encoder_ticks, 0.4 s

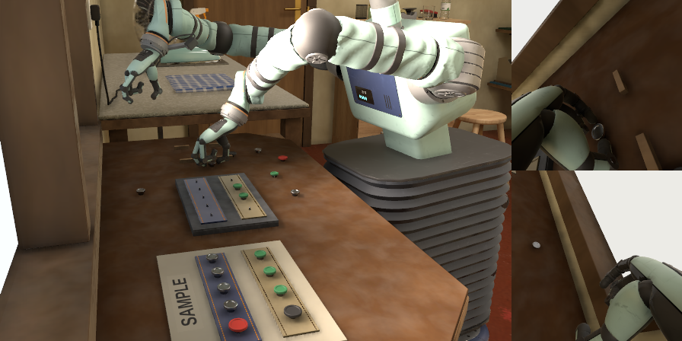R joints 100 58 -57 86 100 -84 52, 679 -136 164, 0 0 -100, 91 42 0, 34, tips 12 8 93, 13 71 94, 6 36 62. L joints 125 23 -104 96 91 -86 141, 544 -68 13, 0 0 -100, -99 -14 0, 14, tips 14 -21 91, 14 -58 91, 6 -37 62. Torso joints 102. Base. Camera 926 990 406, -40 -85 -34, -91 42 0
3190,2703,1395,3026,3181,1094,2635,34,12,8,93,13,71,94,6,36,62,3469,2314,870,3144,3087,1065,3654,14,14,-21,91,14,-58,91,6,-37,62,102,0,0,2048

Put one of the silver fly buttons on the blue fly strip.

3190,2703,1395,3026,3181,1094,2635,34,12,7,93,12,72,94,6,36,63,3467,2313,869,3144,3083,1066,3656,8,15,-26,91,15,-53,91,6,-37,62,102,0,0,2048
